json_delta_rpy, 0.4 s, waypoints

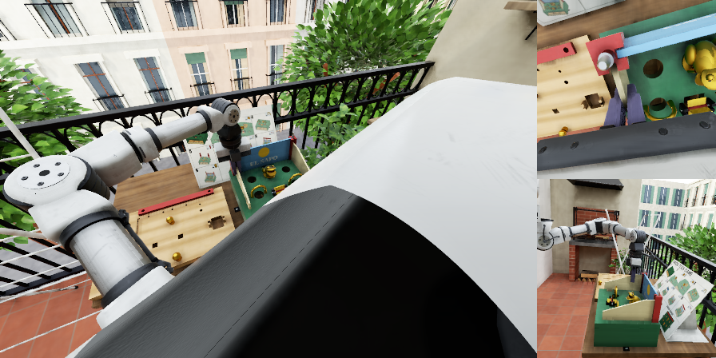R 654 -303 176, -2 -1 -100, -38 -93 1, 5. Base. Camera 227 -56 639, 49 -47 -73, -69 -72 0

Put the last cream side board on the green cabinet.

{"arm": {"position": {"x": -1.8, "y": -0.4, "z": -10.2}, "rotation": {"roll": 0.3, "pitch": -0.4, "yaw": 0.7}, "grip": 0.00}, "base": {"forward": 0.1, "left": 0.1, "turn_left": 0.0}}
